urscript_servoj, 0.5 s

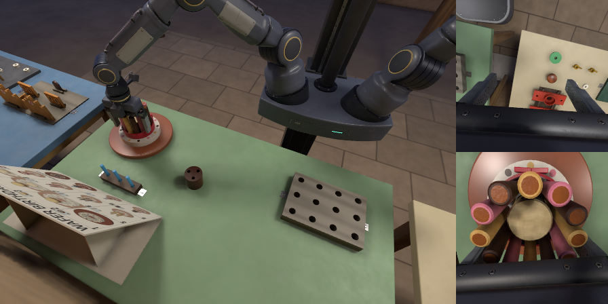R joints 42 42 -23 71 5 53 -62, 357 -643 84, 0 0 -100, -5 100 0, 110. L joints 17 3 -15 104 -18 64 -25, 331 437 265, 0 0 -100, 0 100 0, 110. Torso joints 578. Base. Camera 813 -168 659, -61 -16 -78, -28 96 3
servoj([0.7279, 0.7252, -0.3946, 1.2327, 0.0876, 0.9273, -1.0862]) # right
rq_move(0) # right
servoj([0.2932, 0.0438, -0.2550, 1.8143, -0.3192, 1.1192, -0.4303]) # left
rq_move(0) # left
set_torso([0.578])
set_base([0.000, 0.000, 0.0000])

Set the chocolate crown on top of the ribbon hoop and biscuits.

servoj([0.6333, 0.5568, -0.4223, 1.2342, 0.0254, 1.1000, -1.0270]) # right
set_base([0.000, 0.000, -0.0002])
